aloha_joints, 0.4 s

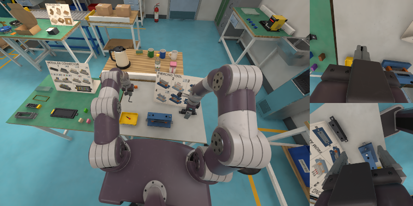R joints -1 10 43 99 0 27 104, 395 -181 250, 0 0 -100, -97 23 0, 94. L joints 11 65 17 55 3 41 -14, 582 287 135, 5 -2 -100, -1 -100 2, 6. Torso joints 853. Base. Camera 13 8 915, 54 6 -84, 10 -99 0
[0.200, 1.132, 0.293, 0.956, 0.053, 0.709, -0.244, 0.06, -0.022, 0.177, 0.759, 1.725, 0.003, 0.478, 1.818, 1.00, 0.853, 0.000, 0.000, 0.000]

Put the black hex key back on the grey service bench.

[0.198, 1.421, 0.245, 0.752, 0.031, 0.659, -0.265, 0.00, -0.023, 0.180, 0.759, 1.723, 0.003, 0.478, 1.820, 1.00, 0.853, 0.000, 0.000, 0.000]
